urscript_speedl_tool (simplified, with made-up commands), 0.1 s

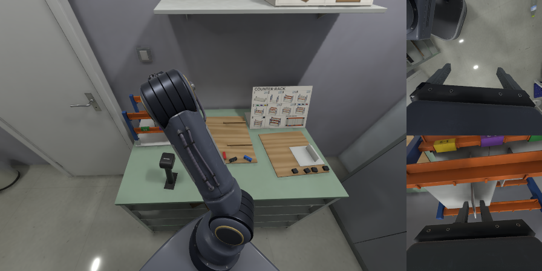R -169 494 671, -3 81 59, -100 0 -6, 26. L -396 491 -307, 0 100 0, -43 0 -91, 110. Base. Head -45 48. Camera 743, 0 75 67, 100 0 0

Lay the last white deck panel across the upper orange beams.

right: speedl(in_tool([-0.028, 0.000, -0.055, 0.00, 0.00, 0.00]), a=5)
right: rq_move(196)
left: speedl(in_tool([0.000, 0.000, 0.000, 0.00, 0.00, 0.00]), a=5)
left: rq_move(0)
set_base([0.000, 0.000, 0.00])
set_head([0.00, 0.00])
